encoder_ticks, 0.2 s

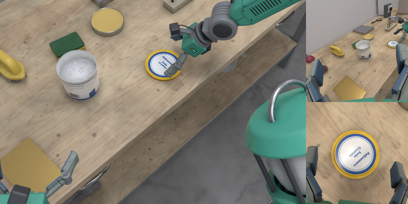R joints 139 26 16 111 -43 -4 174, 574 -237 955, 48 36 -80, 60 -80 0, 116. L joints 161 77 39 139 65 19 49, 452 238 1213, 73 -66 -18, -66 -75 0, 116. Torso joints 287. Camera 140 257 1810, 36 -35 -86, -69 -72 1
3629,2341,2231,3315,1561,1999,4022,116,3879,2922,2487,3628,2784,2264,2602,116,287

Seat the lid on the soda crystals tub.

3618,2319,2229,3302,1582,2001,4023,116,3878,2922,2488,3629,2782,2264,2604,116,287
